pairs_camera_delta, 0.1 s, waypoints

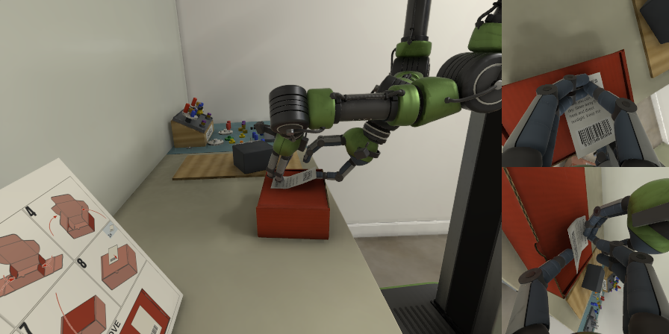R 154 -4 765, -86 39 34, -48 -85 -23, 32, tips 0 -25 146, 12 24 147, -12 24 147. L 68 19 791, -17 73 66, 49 -52 70, 0, tips 0 6 145, 12 -3 146, -12 -3 146. Base. Camera 399, -6 -93 -35

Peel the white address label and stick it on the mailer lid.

R: position x=+0 y=+0 z=+0 rotation rx=+0.1 ry=+0.0 rz=+0.1 grip=-1 thumb thumb_x=+0 thumb_y=+0 thumb_z=-1 index index_x=+0 index_y=+0 index_z=+0 middle middle_x=+0 middle_y=+0 middle_z=+0 | L: position x=+0 y=+11 z=+5 rotation rx=+0.0 ry=-0.1 rz=+0.0 grip=+1 thumb thumb_x=+0 thumb_y=-3 thumb_z=-1 index index_x=+0 index_y=+3 index_z=-1 middle middle_x=+0 middle_y=+3 middle_z=-1 | base forward=+0 left=+0 turn_left=+0.0
